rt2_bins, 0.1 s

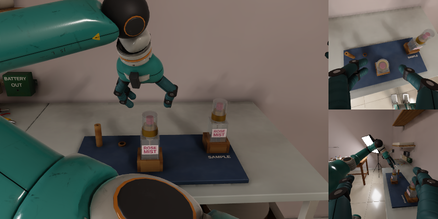R 456 -84 322, -14 99 -7, 99 14 2, 126, tips 0 -75 146, 12 74 147, -12 74 147. L 493 303 198, 55 -4 -83, -7 -100 0, 68, tips 0 43 145, 12 -42 146, -12 -42 147. Base. Camera -45 196 430, 90 12 -42, 14 -99 2

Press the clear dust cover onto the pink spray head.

0 128 128 128 128 128 128 0 128 128 128 128 128 128 128 128 128 123 128 137 128 128 128 114 128 128 128 128 128 128 128 128 128 128 128 128
